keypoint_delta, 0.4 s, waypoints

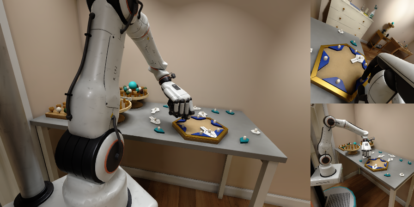R 133 304 670, 4 100 -3, 70 -5 -71, 7, tips 24 46 155, 25 88 156, 9 62 105, -14 57 93, -31 56 84. Base. Camera 361, 1 32 95, 100 -3 0

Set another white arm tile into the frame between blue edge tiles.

R384515568497499497502499502t500500500i500499500m500500501r500499501l500499501 B500500500
